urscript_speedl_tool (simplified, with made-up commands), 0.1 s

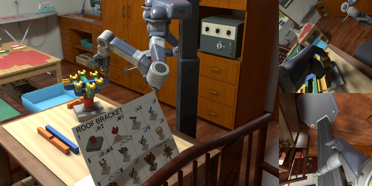R 69 774 1915, 46 13 -88, 29 91 29, 96, tips 15 -12 123, 21 106 124, 4 106 125, -13 107 122, -28 104 102. L -196 567 1596, -1 100 2, 37 2 -93, 31, tips 14 -23 124, 24 -69 125, 6 -69 125, -10 -43 56, -22 -42 51. Base. Camera 1606, -1 40 92, 100 3 0

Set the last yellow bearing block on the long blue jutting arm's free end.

right: speedl(in_tool([0.000, 0.000, 0.000, 0.00, 0.00, 0.00]), a=5)
right: rq_move(0)
right: set_thumb([0.000, 0.000, 0.000])
right: set_index([0.000, 0.000, 0.000])
right: set_middle([0.000, 0.000, 0.000])
right: set_ring([0.000, 0.000, 0.000])
right: set_little([0.000, 0.000, 0.000])
left: speedl(in_tool([0.002, -0.004, 0.010, 0.00, 0.00, 0.00]), a=5)
left: rq_move(211)
left: set_thumb([0.000, 0.000, 0.000])
left: set_index([0.000, 0.000, 0.000])
left: set_middle([0.000, 0.000, 0.000])
left: set_ring([0.000, 0.000, 0.000])
left: set_little([0.000, 0.000, 0.000])
set_base([0.000, 0.000, 0.00])
